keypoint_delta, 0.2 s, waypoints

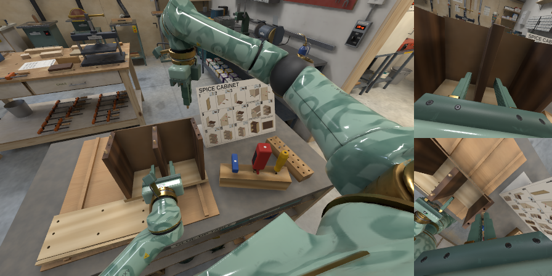R -63 279 453, 0 100 -1, 24 1 97, 6. L -154 459 316, -27 23 93, 96 0 28, 50. Base. Head -30 45. Camera 1480, 0 71 71, 100 0 0

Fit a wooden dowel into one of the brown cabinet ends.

R500500500501500506498500494 L493505523502501501502501501 B500500500 E501500
